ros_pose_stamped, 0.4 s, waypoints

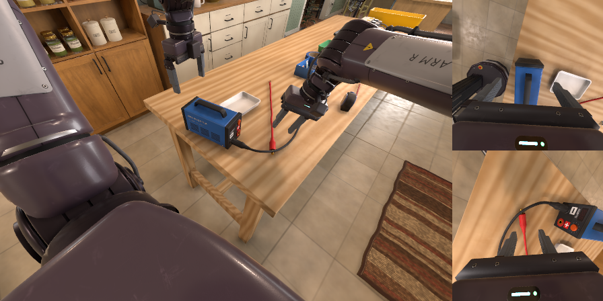R 541 159 106, -12 29 -95, -46 83 31, 45. L 445 460 198, 0 0 -100, 99 11 0, 110. Camera 115 51 471, 50 40 -77, 62 -78 0
right_pose: {position: {x: 0.5412, y: 0.1591, z: 0.1058}, orientation: {x: 0.245, y: -0.957, z: -0.156, w: 0.021}}
right_gripper: {position: 0.0454}
left_pose: {position: {x: 0.4453, y: 0.4602, z: 0.1981}, orientation: {x: -0.667, y: -0.745, z: 0.001, w: 0.001}}
left_gripper: {position: 0.1100}

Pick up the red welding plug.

right_pose: {position: {x: 0.5406, y: 0.1598, z: 0.0633}, orientation: {x: 0.245, y: -0.957, z: -0.154, w: 0.020}}
left_pose: {position: {x: 0.4462, y: 0.4602, z: 0.1548}, orientation: {x: -0.667, y: -0.745, z: 0.001, w: 0.002}}
